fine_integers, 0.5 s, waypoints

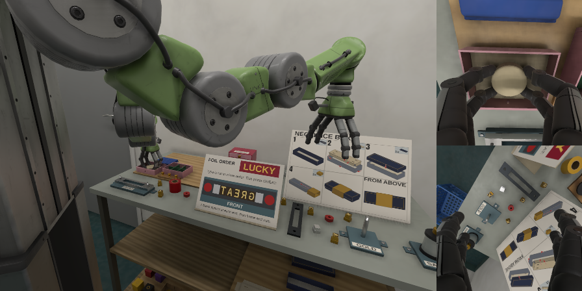R 635 36 279, 0 0 -100, 0 100 0, 126, tips 18 -74 147, 18 74 147, -18 74 147, -18 -74 147. L 92 644 29, 0 0 -100, 77 -64 0, 37, tips 18 27 146, 18 -27 146, -18 -26 146, -18 26 146. Base. Camera 142 -448 456, 27 92 -28, 96 -28 1
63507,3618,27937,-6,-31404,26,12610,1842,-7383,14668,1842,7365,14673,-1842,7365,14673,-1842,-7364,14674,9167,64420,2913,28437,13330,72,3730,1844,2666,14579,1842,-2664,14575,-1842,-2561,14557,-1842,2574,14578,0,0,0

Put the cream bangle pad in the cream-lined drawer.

63519,3613,27947,-6,-31415,27,12610,1842,-7381,14669,1842,7362,14675,-1842,7362,14675,-1842,-7362,14675,9169,64446,3455,28451,13333,77,4481,1901,3095,14595,1842,-3068,14563,-1842,-2940,14603,-1842,2964,14593,2,-3,-4
